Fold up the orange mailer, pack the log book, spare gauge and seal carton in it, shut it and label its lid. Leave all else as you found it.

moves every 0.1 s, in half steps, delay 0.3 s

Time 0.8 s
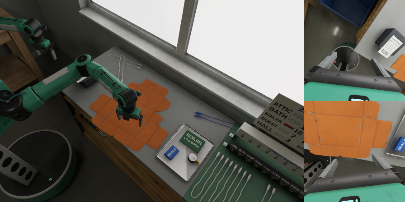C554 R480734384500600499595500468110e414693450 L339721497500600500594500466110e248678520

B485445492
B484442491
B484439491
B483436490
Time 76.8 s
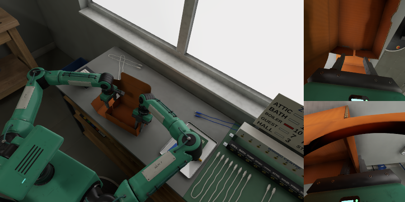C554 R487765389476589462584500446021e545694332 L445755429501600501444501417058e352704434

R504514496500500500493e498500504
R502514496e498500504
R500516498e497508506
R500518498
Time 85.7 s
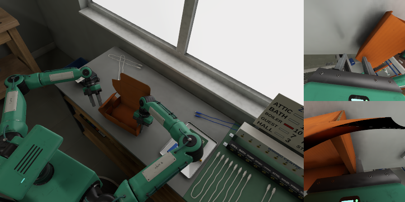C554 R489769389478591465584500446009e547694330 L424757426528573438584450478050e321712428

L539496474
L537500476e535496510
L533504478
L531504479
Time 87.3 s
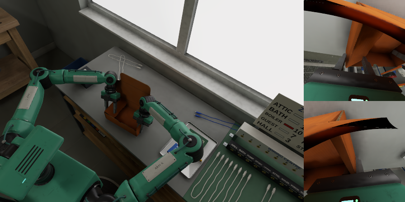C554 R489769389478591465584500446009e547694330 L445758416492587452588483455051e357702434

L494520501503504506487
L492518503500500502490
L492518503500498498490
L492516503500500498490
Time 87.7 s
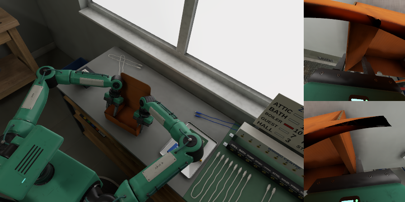C554 R489769389478591465584500446009e547694330 L444762416476589461585500447043e365700434

L489516505500500500490
L489516505500500500490
L492514503500498500490
L494514501500498500491
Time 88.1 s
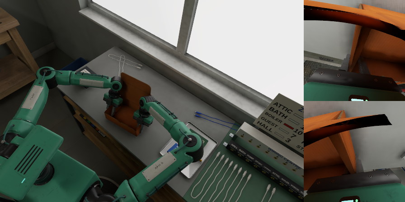C554 R489769389478591465584500446009e547694330 L442765417475589461584500446027e364702434

L496514502500500500492
L498514500
L500514498
L500518498
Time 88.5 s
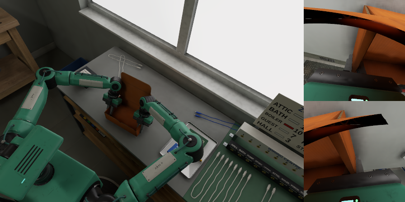C554 R489769389478591465584500446009e547694330 L441767418475589461584500446012e363703434

L500522498500498498497
L500526498
L500530498
L500536496500498500500
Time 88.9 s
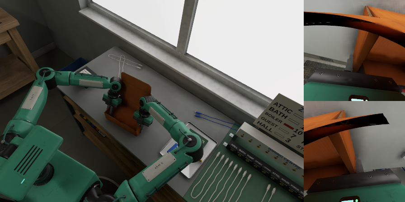C554 R489769389478591465584500446009e547694330 L441767418475589461584500446010e363703434

L498542496
L498544496496498502500
L497546494
L495546491489498507504
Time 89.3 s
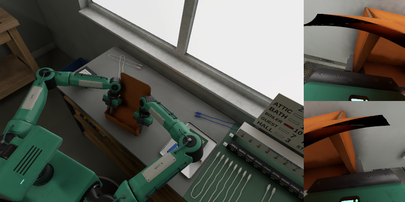C554 R489769389478591465584500446009e546694330 L441768418476590463584501446010e363703434

L495548491
L493546489
hold
L493544487
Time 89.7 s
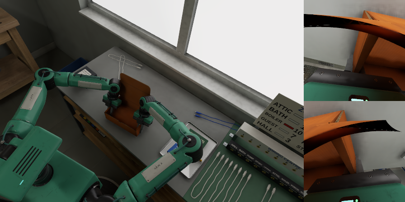C554 R489769389478591465584500446009e546694331 L441770419479592468584500446010e362704434

hold
hold
hold
hold
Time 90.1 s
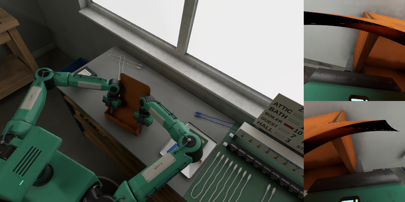C554 R489769389478591465584500446009e546694331 L442771419479593469584501446010e362704434

R497510492491500505523 L493520487480498512523e514514500
R499506492 L493498487
R499490492 L493478487
R499468494 L495460489487500507500
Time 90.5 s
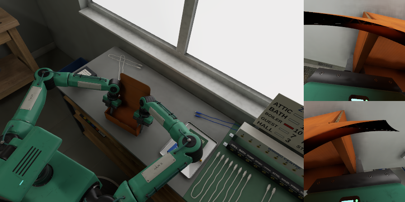C554 R489769389478591465584500446009e546694331 L442771419479593469584501446009e362704434

R497440494 L495430489498500500500
R497420494e499464494 L489406489509500495500e476450497
R510416487e502458484 L476404497515500492500e462442496
R525422479500496500500 L464414512518500488500e446450494
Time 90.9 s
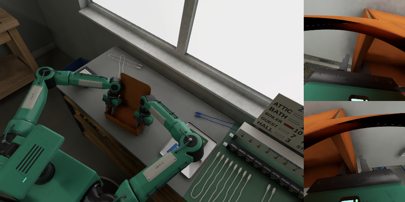C554 R490766389477590463584500446032e547693330 L441766418476590463584500446032e362702434

R542446467504484496500 L448432528518500488500e427462491
R555474458509472495540 L433448542520500488500
R562492455509466495540 L424458547520500488500
R562498455509464495540 L424462549520500488500
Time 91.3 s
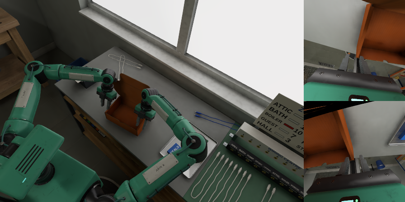C554 R492749386476590462585500447032e548684325 L436746418483595473584500446032e352690433

R562500455510466497540 L426464550520500488500
R563502457510466497527e525502441 L428466546518500488500e419492472
R567502462510466497500e521502442 L444472534515500492500e438496477
R568502470510466499500e519508446 L463480524511500495500e461502485
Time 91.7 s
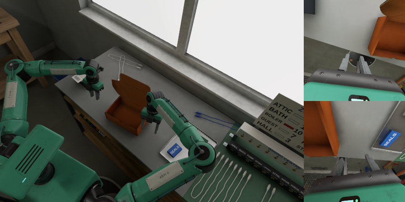C554 R505745377489593464595499469075e554683313 L421736429492599488585500447032e332686429

R572504484510466499500 L482492512
R577506499512466499500
R575508511512466501500
R573506517510466501500
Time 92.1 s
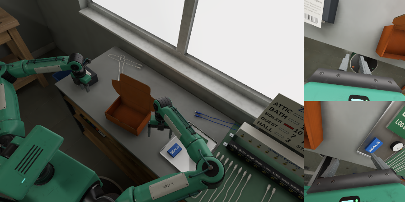C554 R520746369498596471600500495102e559684299 L408730437500600499584500446032e317685424

R570506520510466501500
R570506520512466503500e503506488
R570506520512466503500
R570506520512466503500
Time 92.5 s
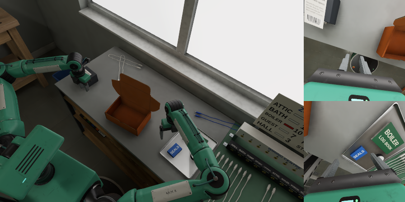C554 R537747371504598480598500521102e561687292 L408730438499600499584500447032e316685424

R570512518511466505500
R569518514511466505500
R564528504509466505500
R557538495509468507500
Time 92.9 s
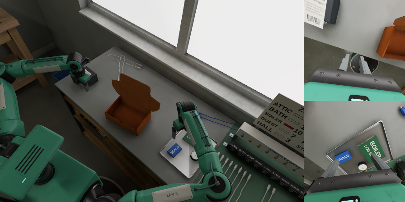C554 R553749375506599489589500546102e562689288 L408730438499600499584500446032e316685424

R554550488507474507500
R550554484505480505500e504522486
R530534487504488500500
hold
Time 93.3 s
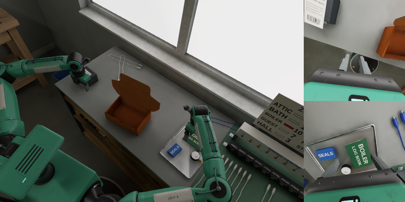C554 R568755377502600498574500567102e564694285 L408730438499600499584500446032e316685424

hold
R498496500
hold
hold
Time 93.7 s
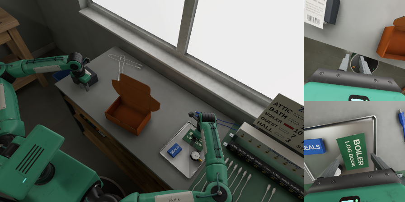C554 R575763375500600500567500574102e564697282 L408730438499600499584500446032e316685424

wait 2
L496498500
L494498499
hold
R498496498
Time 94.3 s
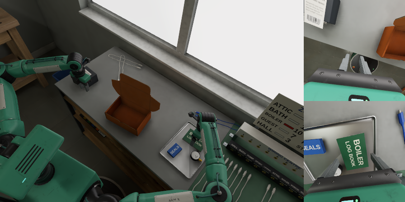C554 R575763375500600501567499574102e564697282 L408730438499600499584500446032e316685424

hold
R498498498
R496510502500498502500
R493532505500494502500
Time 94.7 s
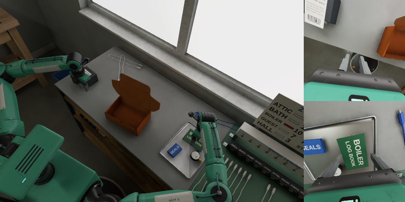C554 R575762375500600501567499574102e564697282 L407730438499600499584500446032e316685424

R493542505
R496534502498498500500
R496520500
hold
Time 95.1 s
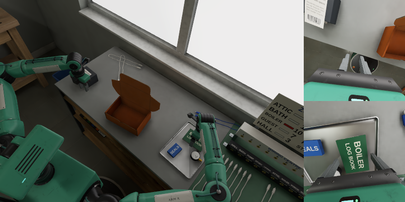C554 R574767376499600500565500576102e564698283 L407730438499600499584500446032e316685424

R498502498
hold
R498502498500498500477
hold
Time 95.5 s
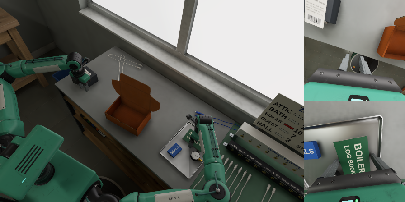C554 R574771376500600500565500576102e564700284 L407730438499600499584500446032e316685424

hold
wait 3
R498458498
R494416497e498468502
R474404497e496460496
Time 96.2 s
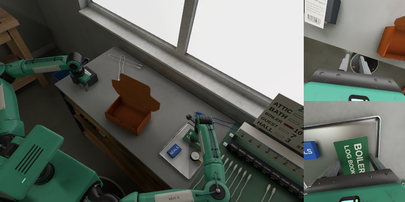C554 R574771376500600501565499576089e564700283 L407730438499600499584500446032e316685424

R449420492500498500500
R427446491500496500500
R410470491
R403484488498496500500
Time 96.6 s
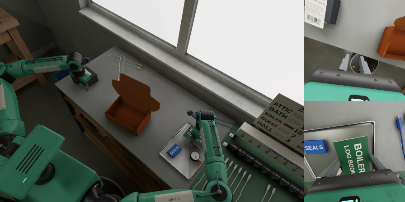C554 R572757376500600500565500576089e564695282 L407730438499600499584500446032e316685424

R399486488
R398486490500496502500e499488512
R400486490500496502500e496482520
R400488494500496502500
